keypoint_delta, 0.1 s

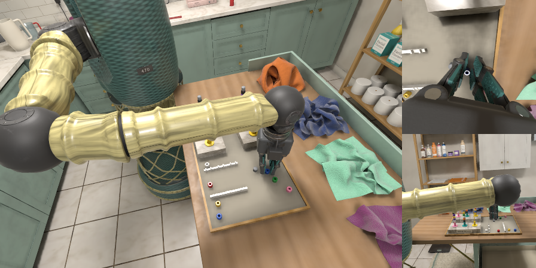R 143 533 329, 0 100 -1, 99 0 -17, 13. Camera 1383, -8 75 66, 99 11 0

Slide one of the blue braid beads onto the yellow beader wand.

R499488501513500499487500503
